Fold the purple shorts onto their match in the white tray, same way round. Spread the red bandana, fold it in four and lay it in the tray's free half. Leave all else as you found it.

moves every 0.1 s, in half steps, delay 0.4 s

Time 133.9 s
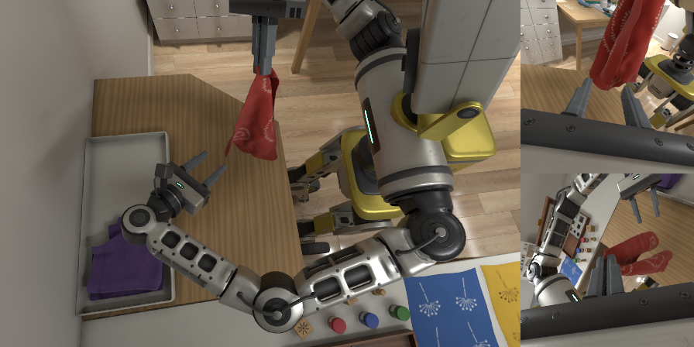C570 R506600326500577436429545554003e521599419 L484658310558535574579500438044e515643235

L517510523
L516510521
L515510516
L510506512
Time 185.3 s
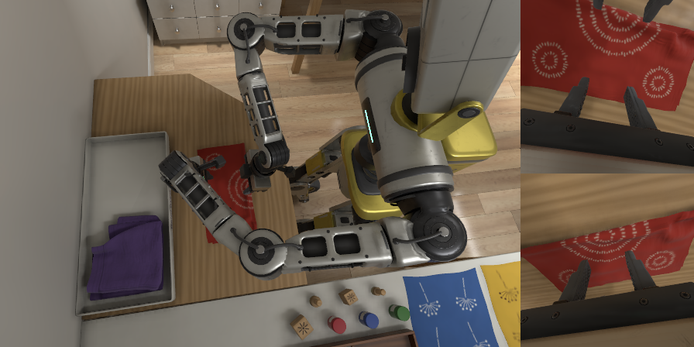C570 R502712312471596495515500401052e501636381 L477712308529596504515500401053e510641256

R499526503 L498524501
R500526500e501510494 L498526501
R500524500e500508493 L498524501e500506512
R498522501 L500522500
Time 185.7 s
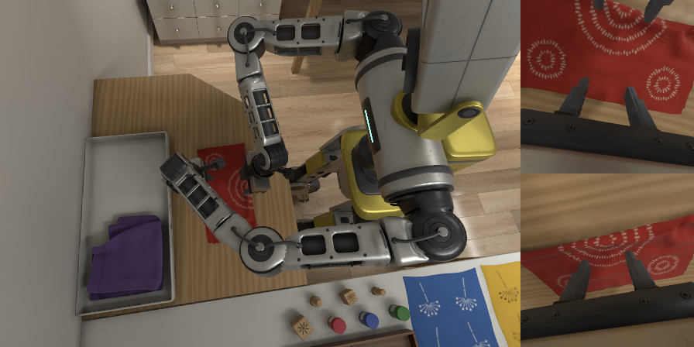C570 R502716312471596495515500401052e502638381 L477716308529596504515500401053e510643257

R498518501 L498518501
R500514500 L499516503
R500510500 L498510501
L500504500
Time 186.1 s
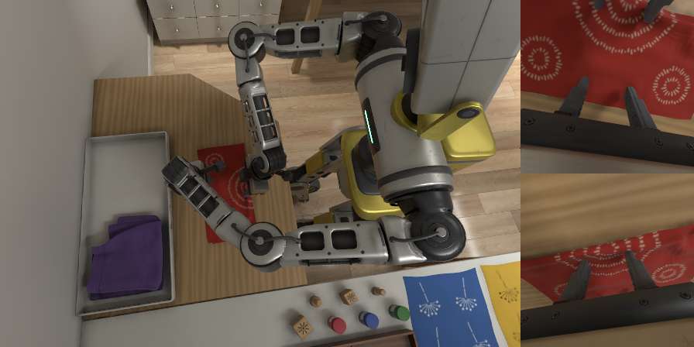C570 R502721313471596496515500401052e502641380 L476721308529596504515500401053e511645259

hold
hold
hold
R500504500502500499495 L500504500500500500494
